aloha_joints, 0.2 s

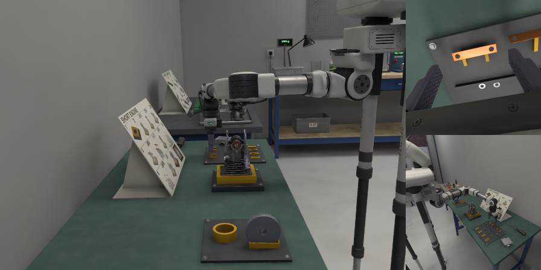R joints -19 92 98 96 89 81 103, 706 -255 881, 0 0 -100, -1 -100 0, 88. Torso joints 668. Base. Camera 666 1247 1290, 5 -97 -23, -100 -4 -4
[-0.333, 1.611, 1.717, 1.684, 1.550, 1.420, 1.806, 0.80, 0.668, 0.000, 0.000, 0.000]

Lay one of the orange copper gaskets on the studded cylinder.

[-0.333, 1.597, 1.732, 1.683, 1.570, 1.399, 1.804, 0.78, 0.667, 0.000, 0.000, 0.000]
